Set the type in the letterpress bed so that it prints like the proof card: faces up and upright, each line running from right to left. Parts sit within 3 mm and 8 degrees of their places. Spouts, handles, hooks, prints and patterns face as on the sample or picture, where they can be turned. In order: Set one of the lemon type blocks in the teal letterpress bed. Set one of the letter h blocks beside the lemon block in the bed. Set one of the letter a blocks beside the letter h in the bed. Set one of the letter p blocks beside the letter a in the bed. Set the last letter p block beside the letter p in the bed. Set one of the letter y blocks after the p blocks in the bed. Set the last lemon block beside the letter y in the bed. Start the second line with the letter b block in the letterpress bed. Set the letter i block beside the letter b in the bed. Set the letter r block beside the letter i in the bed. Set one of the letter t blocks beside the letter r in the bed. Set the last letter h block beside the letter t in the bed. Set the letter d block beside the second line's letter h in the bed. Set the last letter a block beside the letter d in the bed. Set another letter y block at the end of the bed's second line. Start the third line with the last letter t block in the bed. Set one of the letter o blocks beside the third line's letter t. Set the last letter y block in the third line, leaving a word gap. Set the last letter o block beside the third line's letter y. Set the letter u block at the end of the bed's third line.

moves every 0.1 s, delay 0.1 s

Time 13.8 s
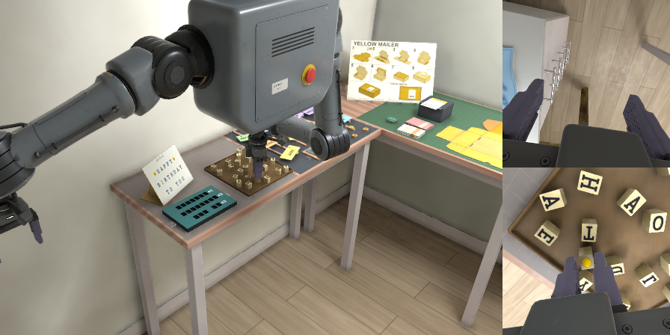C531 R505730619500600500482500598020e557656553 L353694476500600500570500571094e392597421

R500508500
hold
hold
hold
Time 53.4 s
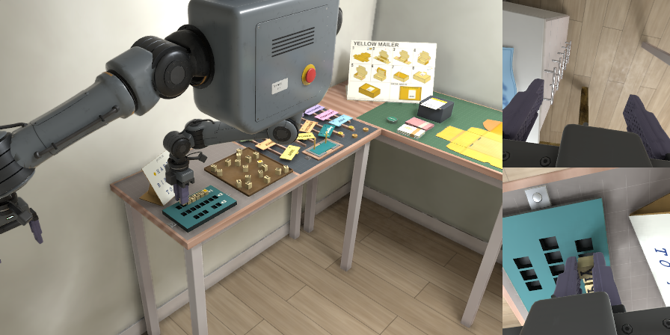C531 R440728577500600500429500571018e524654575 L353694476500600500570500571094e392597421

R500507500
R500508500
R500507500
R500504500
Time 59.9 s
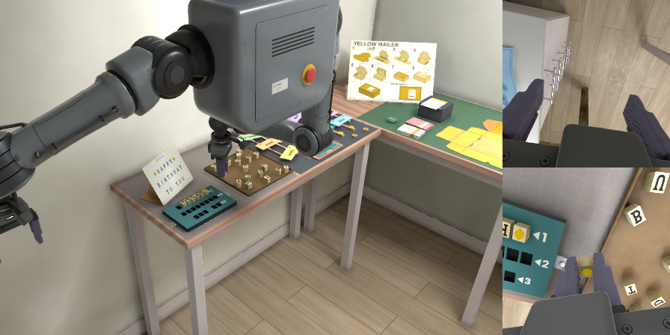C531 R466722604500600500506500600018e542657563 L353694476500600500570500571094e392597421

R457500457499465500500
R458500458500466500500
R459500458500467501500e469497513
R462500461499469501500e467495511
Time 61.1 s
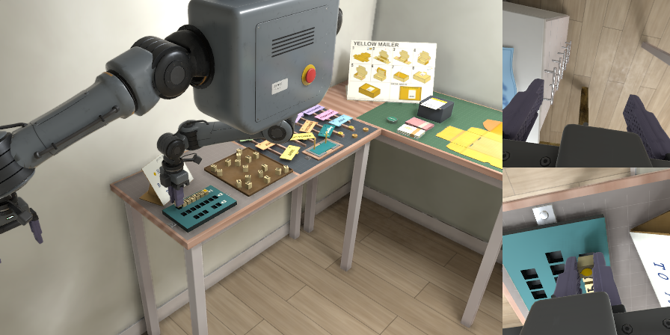C531 R436727573500600500429500571018e520653574 L353694476500600500570500571094e392597421

hold
R501502500
R501505500
R500506501
R500506501
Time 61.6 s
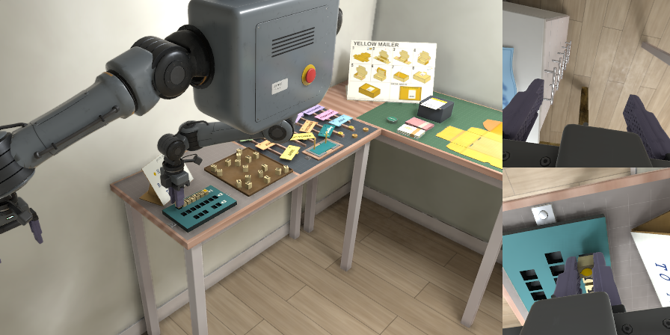C531 R437729574500600500429500571018e520653575 L353694476500600500570500571094e392597421

R500507500
R500508500
R500505500
hold
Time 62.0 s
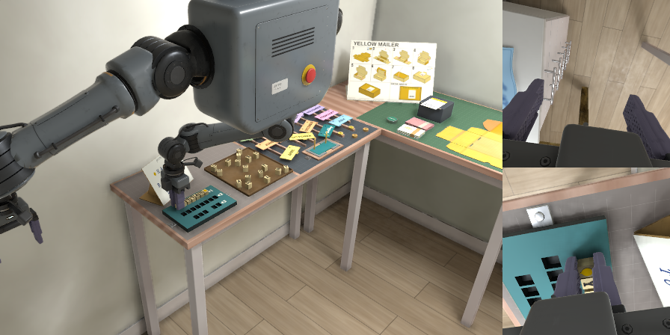C531 R437732574500600500429500571018e519653576 L353694476500600500570500571094e392597421

hold
hold
R500501500500500500511
hold
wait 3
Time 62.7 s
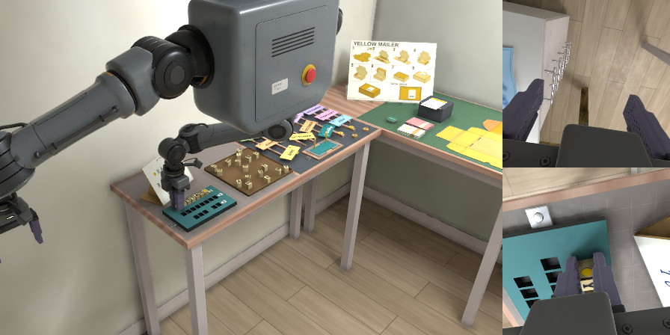C531 R437732574500600500429500571029e519653576 L353694476500600500570500571094e392597421

R500500500
R500498500
R500494499
R500489500500501500500
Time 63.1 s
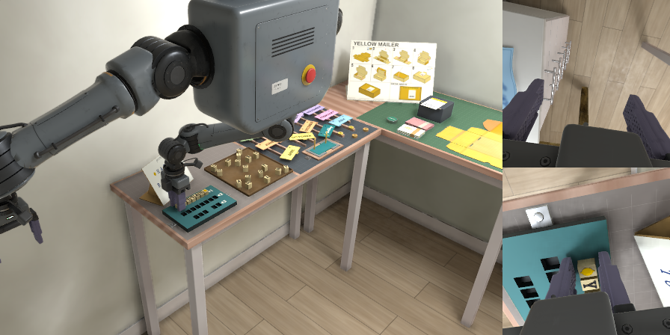C531 R437731574500600500429500571029e519653576 L353694476500600500570500571094e392597421

R502484504500505500500
R505482510500512500500
R512488520500523500500
R518495530500534500500
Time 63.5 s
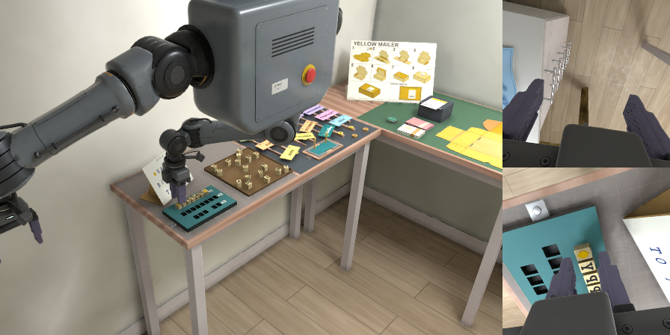C531 R439724578500600500445500583029e523655571 L353693476500600500570500571094e392597421

R523498537500542500500
R523499540500546500500
R524500541500548500500
R524500542501548500500
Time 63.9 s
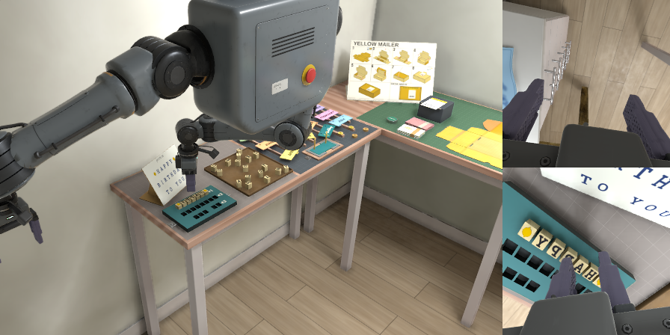C531 R451724598500600499519501598029e532656568 L353693476500600500570500571094e392597421

R524501541501547500500
R524500541500547500500
R524500541500547500500
R523500541501547499500
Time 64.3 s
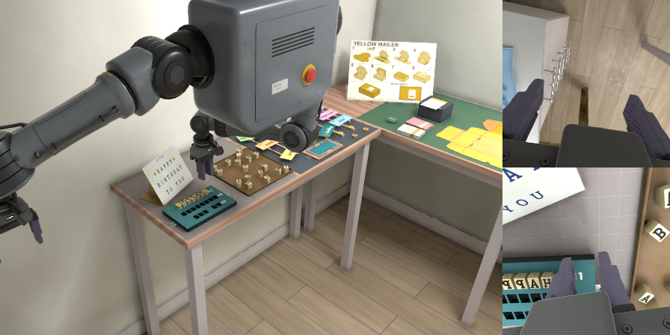C531 R460724614499600499574501567029e535657566 L353693476500600500570500571094e392597421

R521502537501543499500
R519504532500537500500
R513505522500525500500
R507505513501514500500
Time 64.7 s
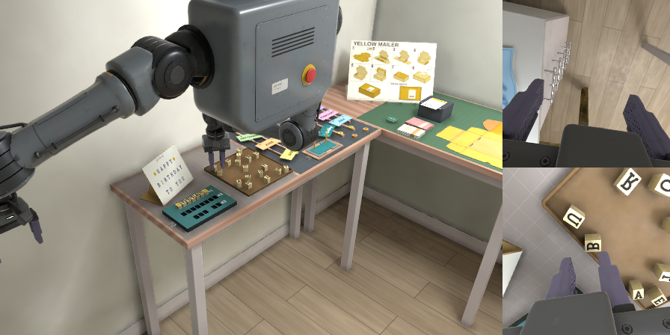C531 R468726629500600500599500516029e534657568 L353694476500600500570500571094e392597421

R502503506501506500500
R501501501
R500500499500500500500
hold
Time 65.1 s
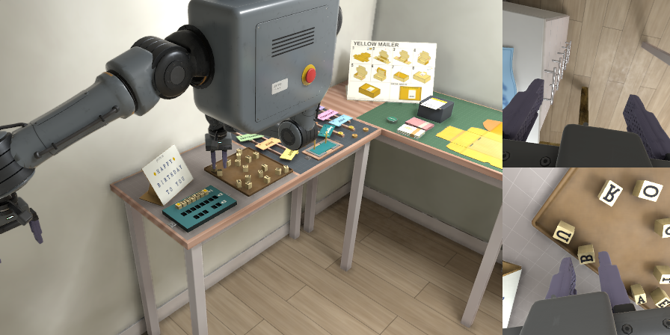C531 R468726629500600500599500512029e534657568 L353693476500600500570500571094e392597421

R500501500
R500506500
R500512500
R500514500
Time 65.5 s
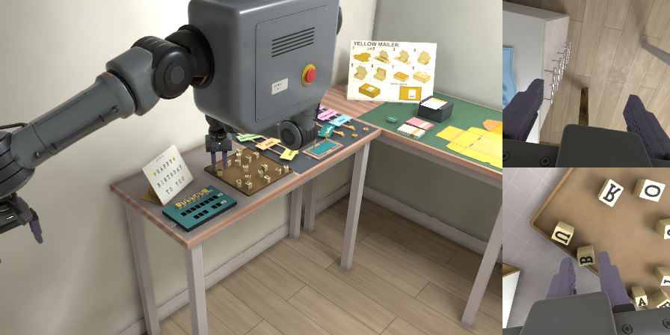C531 R469730629500600500599500512029e534657569 L353694476500600500570500571094e392597421

R500512500500500500471
hold
R500501500
hold
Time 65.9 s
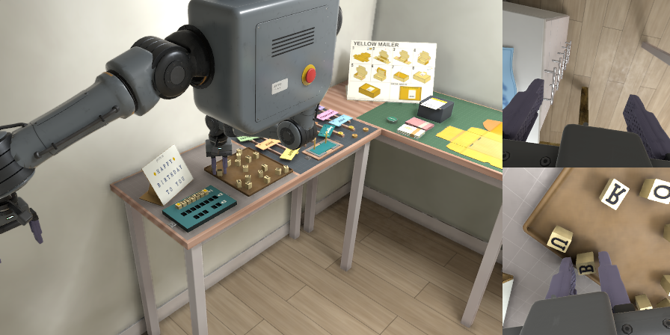C531 R468732629500600500599500512019e533656569 L353693476500600500570500571094e392597421

hold
hold
R500499500
R500494500
R500488500
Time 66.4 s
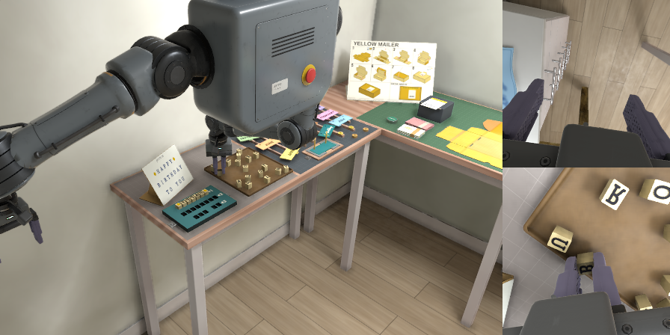C531 R469732629500600500599500512018e534657569 L353694476500600500570500571094e392597421

R500482499500499500500
R500479497500496500500
R499484492500488500500
R499490486500478500500
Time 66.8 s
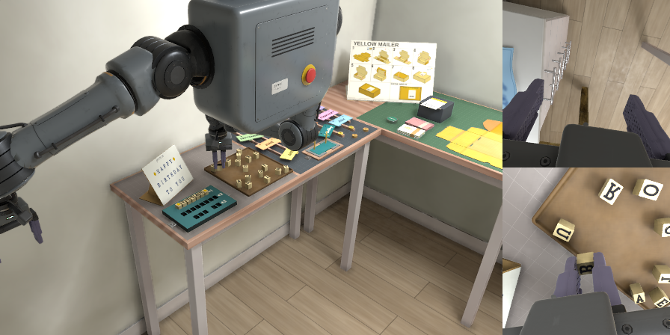C531 R469724628500600500598500517018e535657567 L353693476500600500570500571094e392597421

R499496480500468500500
R499500476500461500500
R498500473500457500500
R499500473500456500500
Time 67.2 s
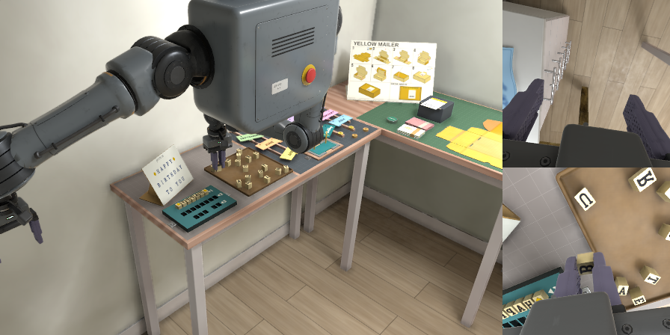C531 R468722617500600501571500570018e540657564 L353693476500600500570500571094e392597421

R499500473499457499500
R499500473499457499500
R498500473500456500500
R499501473500457500500
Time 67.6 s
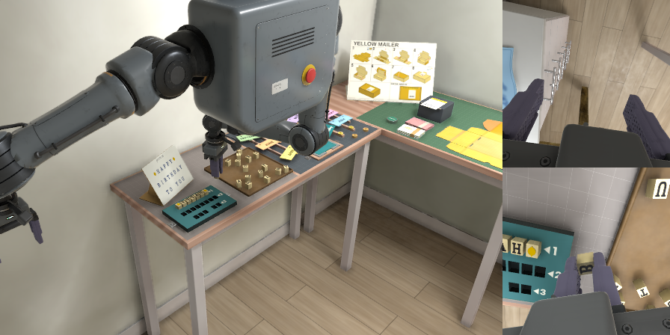C531 R468722607500600500520500598018e543657562 L353693476500600500570500571094e392597421

R499501473499457500500
R498500474499457500500
R498500475500460500500
R499502479500466500500e500500506
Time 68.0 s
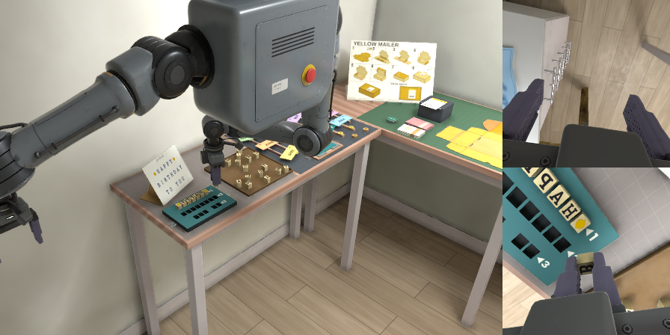C531 R467722594500600501449499586018e545657562 L353693476500600500570500571094e392597421

R500507485499477500500
R499510492499487500500
R500511496500494500500
R500509499500498500500
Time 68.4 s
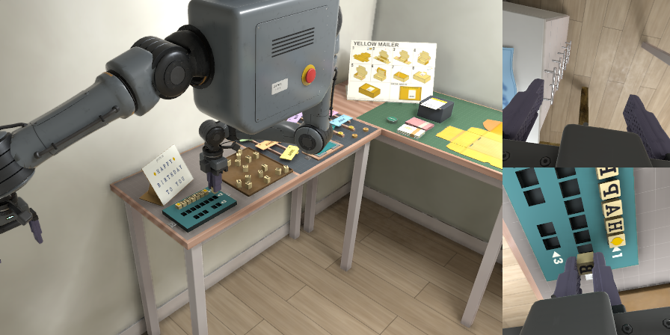C531 R467725589500600500430500571018e546657567 L353693476500600500570500571094e392597421

R500505501
hold
R500500500
hold
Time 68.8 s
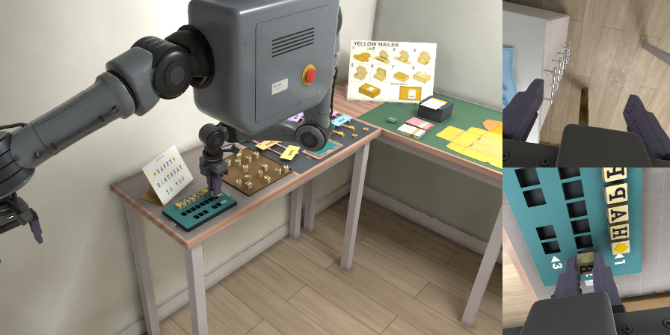C531 R467727589500600500429500571018e546657568 L353694476500600500570500571094e392597421

R500501500
R500503500
R501504501
R501506501
R500507500
